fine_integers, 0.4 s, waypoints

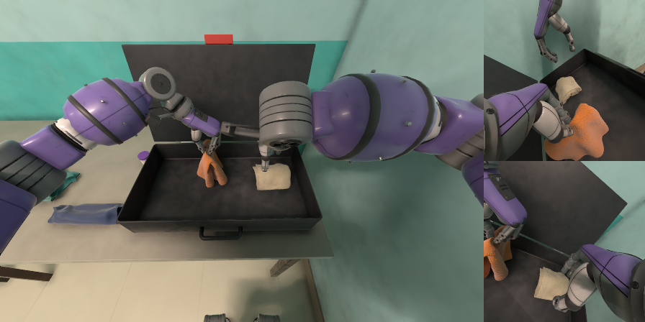R 451 -66 201, 0 1 -100, 97 -24 0, 48, tips 15 15 124, 21 78 125, 4 78 125, -13 79 122. L 530 106 152, 0 6 -100, -4 100 6, 2, tips 16 -31 124, 21 -47 125, 8 -48 126, -12 -47 122. Base. Head 0 49. Camera 161 0 520, 66 0 -75, 0 -100 0
45053,-6593,20147,-24705,-19327,-49,4784,1513,1531,12422,2106,7784,12523,423,7846,12542,-1279,7888,12180,53015,10565,15181,-607,31343,1000,164,1611,-3083,12433,2143,-4733,12466,789,-4762,12575,-1233,-4734,12196,0,0,0,12,8517

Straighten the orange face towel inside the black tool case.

45053,-6595,20126,-24710,-19328,-40,4823,1524,1499,12425,2104,7800,12523,422,7862,12546,-1280,7870,12178,52896,17708,16557,-623,31371,1042,0,1850,-5921,11304,1933,-3163,11688,508,-3907,12076,-1232,-4725,12194,2,4,-1,17,8514
